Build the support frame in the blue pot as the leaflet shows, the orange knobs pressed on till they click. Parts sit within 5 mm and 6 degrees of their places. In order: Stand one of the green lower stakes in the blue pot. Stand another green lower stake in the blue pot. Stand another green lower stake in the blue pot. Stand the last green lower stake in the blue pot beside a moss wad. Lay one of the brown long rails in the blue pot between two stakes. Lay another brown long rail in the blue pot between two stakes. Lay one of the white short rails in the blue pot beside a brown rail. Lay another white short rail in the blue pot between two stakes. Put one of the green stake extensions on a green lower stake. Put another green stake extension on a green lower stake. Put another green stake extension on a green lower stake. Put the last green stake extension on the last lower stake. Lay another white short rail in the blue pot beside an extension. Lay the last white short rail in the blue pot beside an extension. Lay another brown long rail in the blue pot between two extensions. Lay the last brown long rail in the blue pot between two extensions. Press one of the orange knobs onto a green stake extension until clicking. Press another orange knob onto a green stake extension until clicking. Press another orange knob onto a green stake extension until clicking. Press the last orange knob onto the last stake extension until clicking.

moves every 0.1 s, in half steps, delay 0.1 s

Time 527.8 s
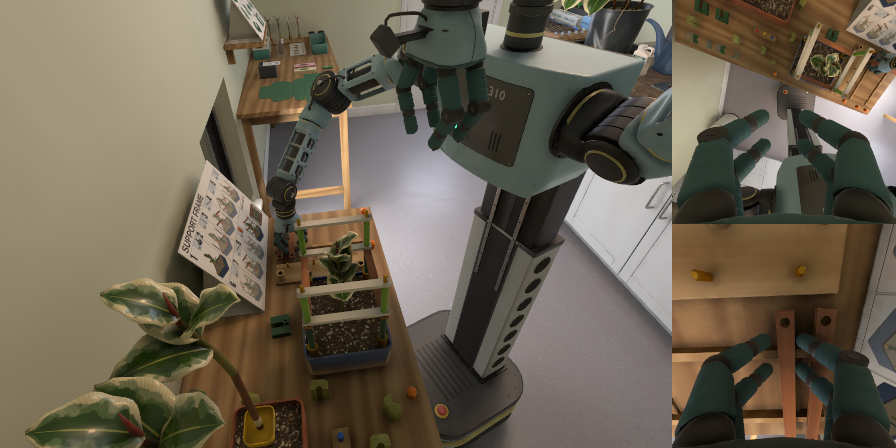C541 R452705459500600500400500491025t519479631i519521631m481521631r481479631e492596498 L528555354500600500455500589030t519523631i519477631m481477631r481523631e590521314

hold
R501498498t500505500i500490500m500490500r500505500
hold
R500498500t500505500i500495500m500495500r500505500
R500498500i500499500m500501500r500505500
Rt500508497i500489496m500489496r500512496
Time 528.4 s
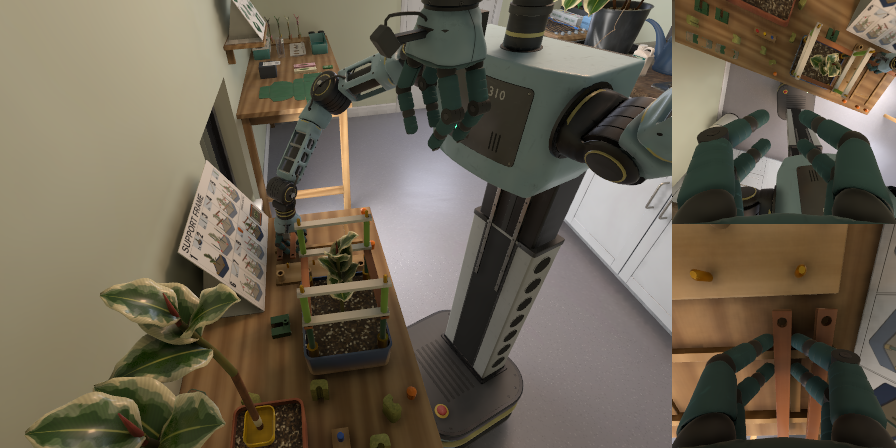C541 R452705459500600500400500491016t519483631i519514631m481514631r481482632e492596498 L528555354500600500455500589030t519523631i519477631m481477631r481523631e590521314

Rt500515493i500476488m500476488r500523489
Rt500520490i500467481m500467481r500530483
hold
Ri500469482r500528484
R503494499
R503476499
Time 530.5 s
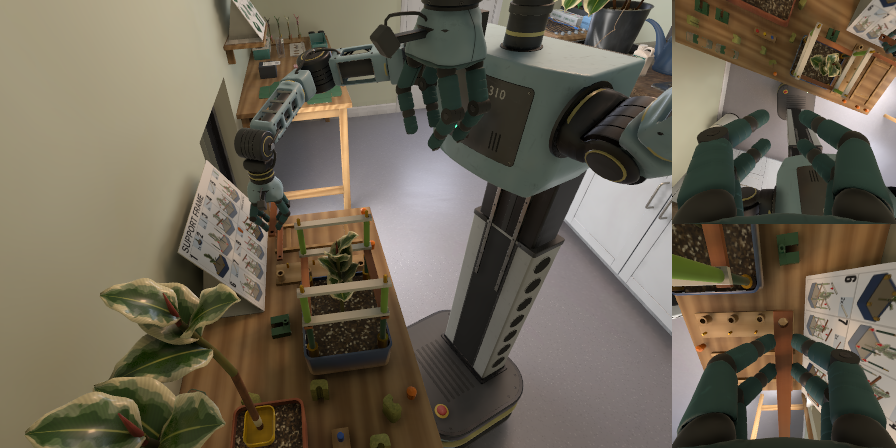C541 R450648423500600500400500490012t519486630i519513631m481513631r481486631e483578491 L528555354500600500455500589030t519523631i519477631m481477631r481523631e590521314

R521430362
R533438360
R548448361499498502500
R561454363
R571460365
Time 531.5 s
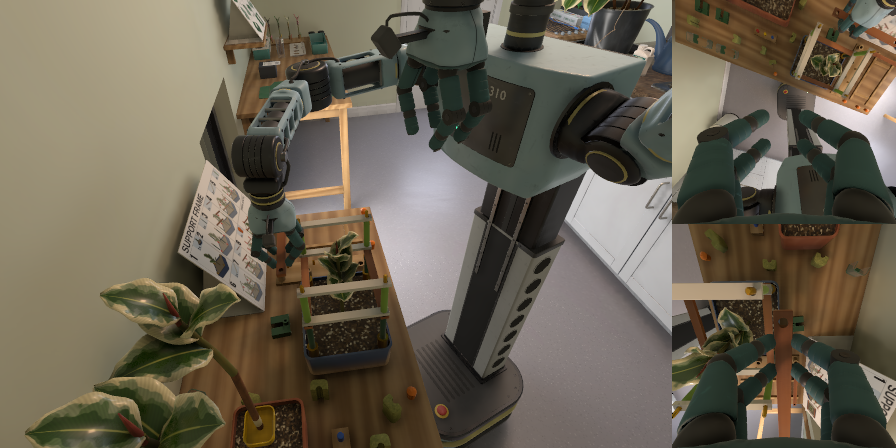C541 R466627371500600501401500489012t519486630i519513631m481513631r481486631e482572446 L528555353500600500455500589030t519523631i519477631m481477631r481523631e590521314

R515494483
Rt500517492i500469481
hold
hold
hold
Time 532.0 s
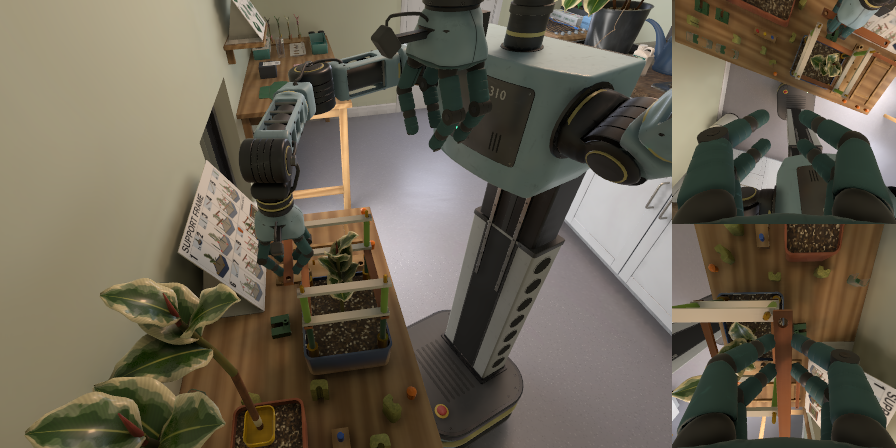C541 R470626366500600500401500489012t519485630i519513631m481513631r481486631e484572441 L528555353500600500455500589030t519523631i519477631m481477631r481523631e590521314

hold
hold
R502500505
hold
R502500505
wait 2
R519506507
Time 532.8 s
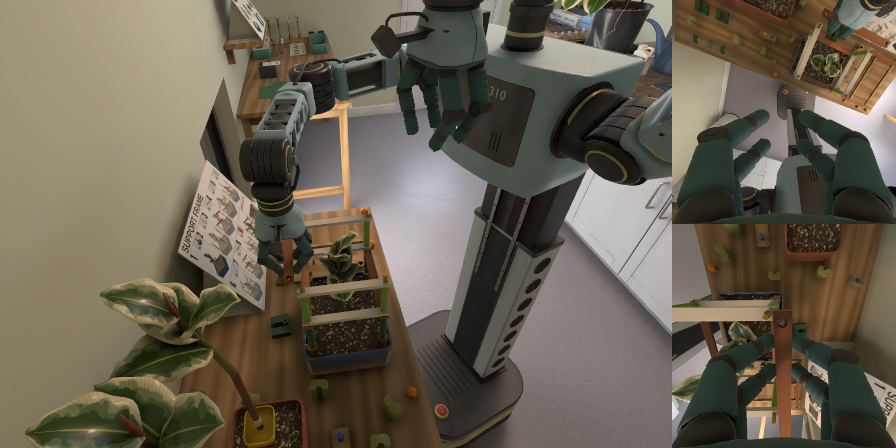C541 R470626366500600500401500489012t519485630i519513631m481513631r481486631e484572442 L528555353500600500455500589030t519523631i519477631m481477631r481523631e590521314

R533514510
R536520509
R525520508
R513514505
hold
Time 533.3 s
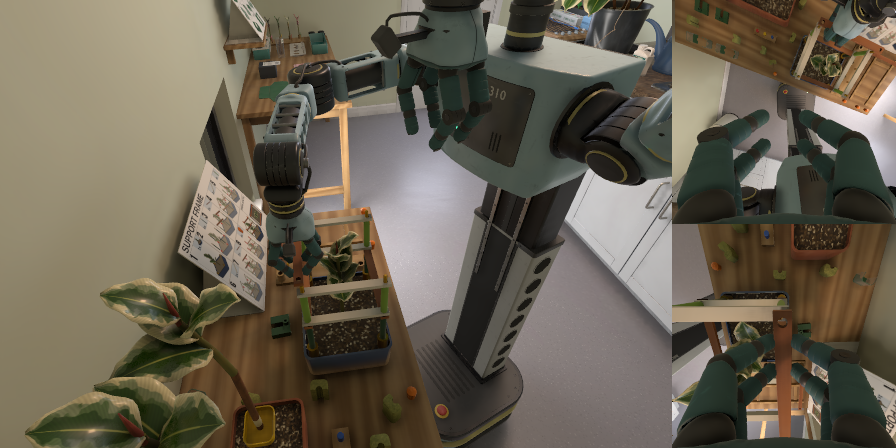C541 R474629367500600500401500489012t519485630i519513631m481513631r481486631e483573444 L528555353500600500455500589030t519523631i519477631m481477631r481523631e590521314

hold
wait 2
R504500502
R502504501
R502506501
R502510501
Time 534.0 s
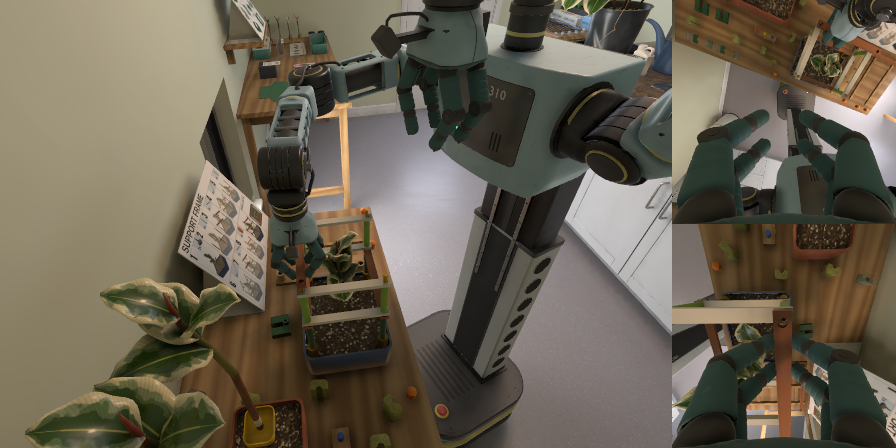C541 R475630367500600500401500489012t519485630i519513631m481513631r481486631e483574444 L528555353500600500455500589030t519523631i519477631m481477631r481523631e590521314

R502510501
R503512504
R501512503
R501512503
R501512503
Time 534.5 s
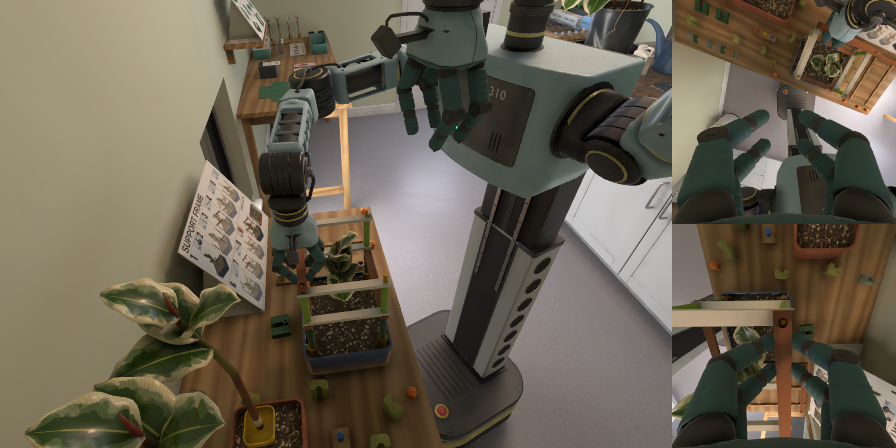C541 R475633367500600500401500489012t519485630i519513631m481513631r481486631e483575443 L528555353500600500455500589030t519523631i519477631m481477631r481523631e590521314

R501512503
R501512503
R501512503
R503510504
hold
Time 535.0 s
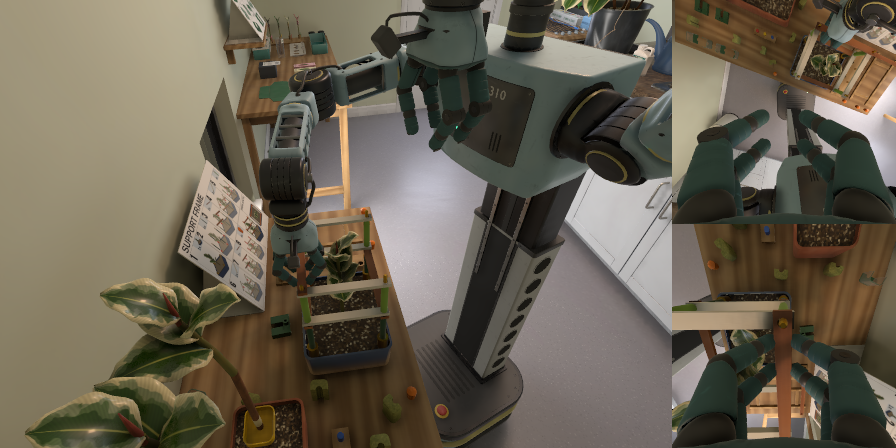C541 R475635367500600500401500489012t519485630i519513631m481513631r481485631e483576443 L528555353500600500455500589030t519523631i519477631m481477631r481523631e590521314

R501498503
hold
hold
hold
hold
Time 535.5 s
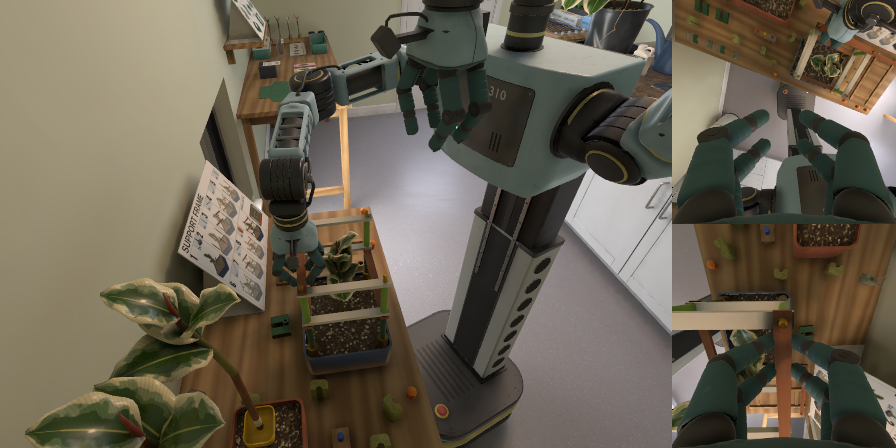C541 R475635367500600500401500489012t519485630i519513630m481513631r481485631e483576443 L528555353500600500455500589030t519523631i519477631m481477631r481523631e590521314

hold
R503498504t500513495i500476488m500476488r500522489
Rt500505499i500491497m500491497r500508497
Rt500499500i500501500m500501500r500499500
R502496501t500497500i500503500m500503500r500497500
Rt500496500i500504500m500504500r500496500
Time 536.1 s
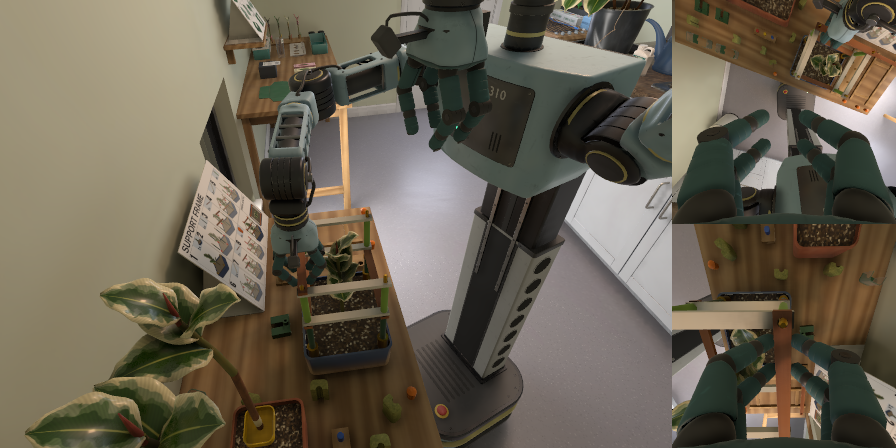C541 R475635367500600500401500489015t519483631i519514631m481515631r481483631e483576443 L528555353500600500455500589030t519523631i519477631m481477631r481523631e590521314

R503492504
R502476505i500503500m500503500
R497460510i500503500m500503500
R486450529i500503500m500503500r500499500
R467452555t500499500r500499500
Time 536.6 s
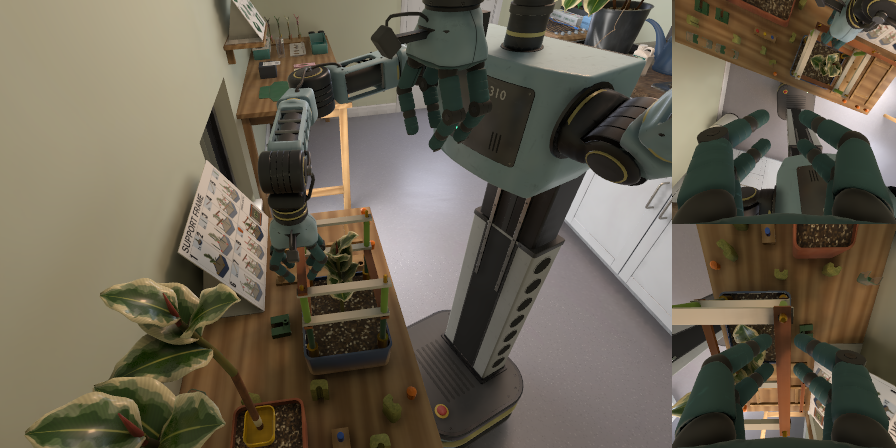C541 R475631368500600500401500489023t519480631i519519631m481519631r481480631e483575444 L528555353500600500455500589030t519523631i519477631m481477631r481523631e590521314

R449462591
R430474619i500501500m500501500
R423494638
R421512646
R427536644
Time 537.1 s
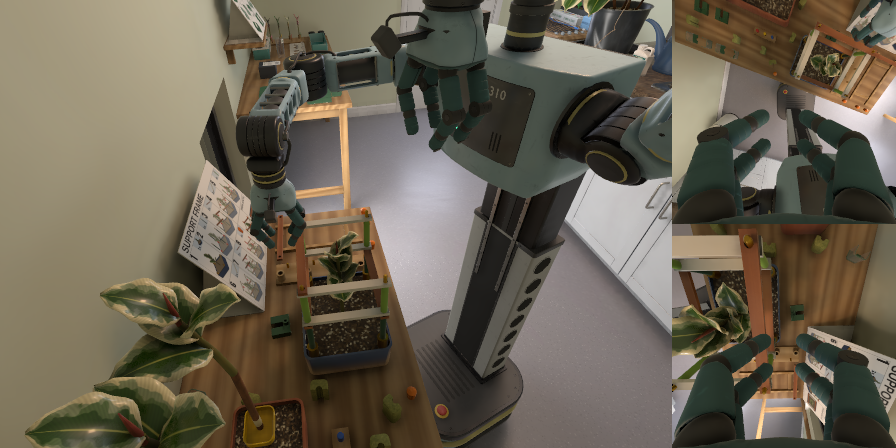C541 R463625387500600499401500489025t519479631i519521631m481521631r481479631e479572460 L528555353500600500455500589030t519523631i519477631m481477631r481523631e590521314

R433554641
R440574636503498499500
R449590631
R461602626
R470610621
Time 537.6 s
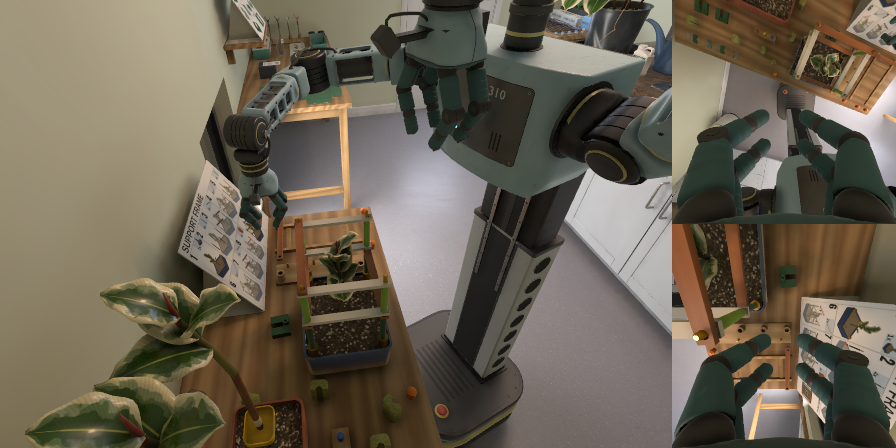C541 R450638415500600500401500488026t519479631i519521631m481521631r481479631e480576483 L528555353500600500455500589030t519523631i519477631m481477631r481523631e590521314

R479616617
R485620613
R491624610
R497626608
R503628605
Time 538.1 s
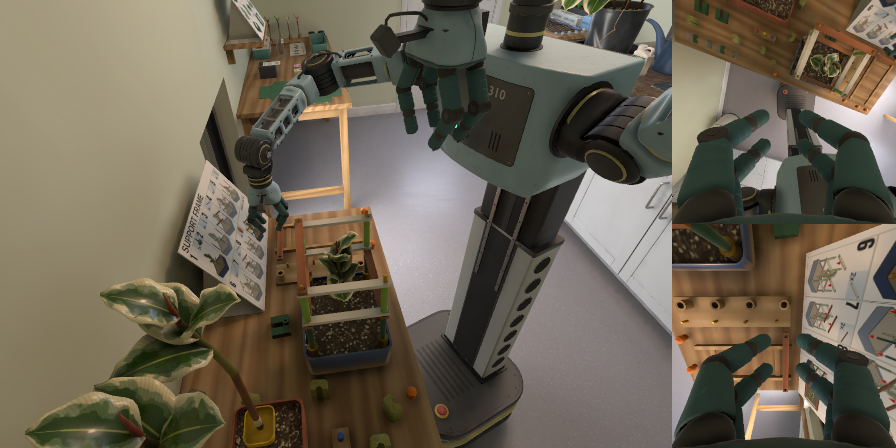C541 R446662438501600500401501488026t519479631i519521631m481521631r481479631e486582496 L528555354500600500455500589030t519523631i519477631m481477631r481523631e590521314

R506626602
R508612589
R510594573
R508566551
R506542532
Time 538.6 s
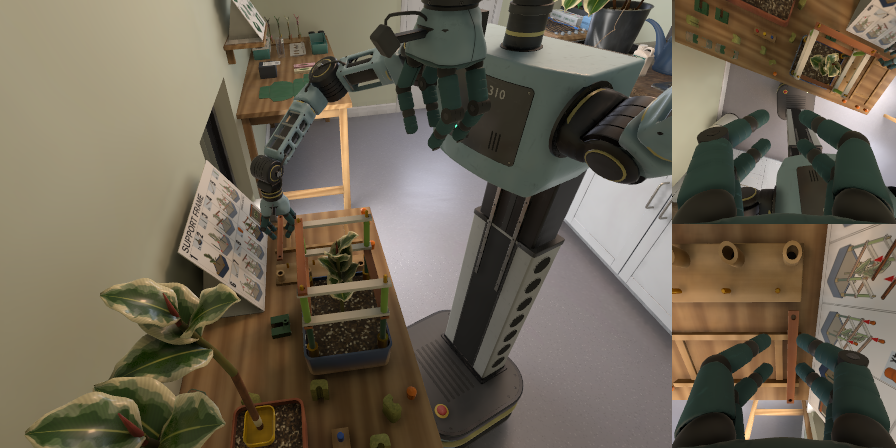C541 R447686456501600500401501488026t519479631i519521631m481521631r481479631e491588502 L528555354500600500455500589030t519523631i519477631m481477631r481523631e590521314

R504520518
R504508506
hold
hold
hold
hold
